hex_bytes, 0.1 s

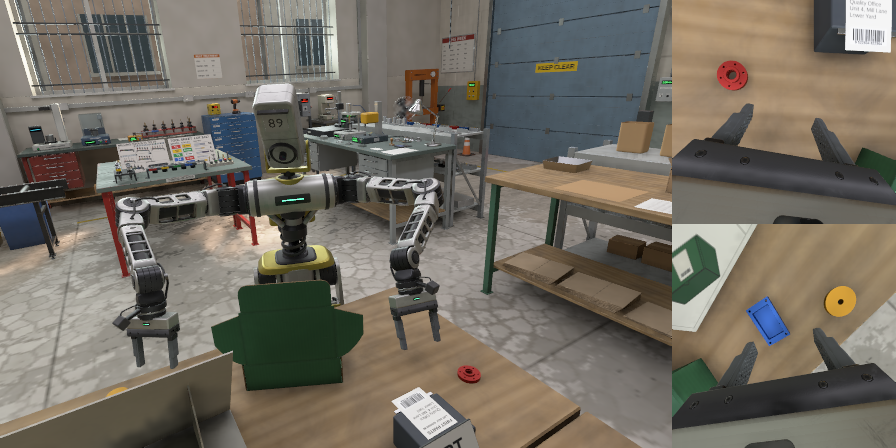R -473 627 799, -1 98 -21, -99 2 15, 79. L 180 627 838, 13 90 -42, -95 -1 -31, 82. Base. Camera 1541, -2 34 94, 100 5 0

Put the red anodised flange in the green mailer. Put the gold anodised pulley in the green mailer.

8559118347E67A084640E84A6FF84F8297F77B538D800800800
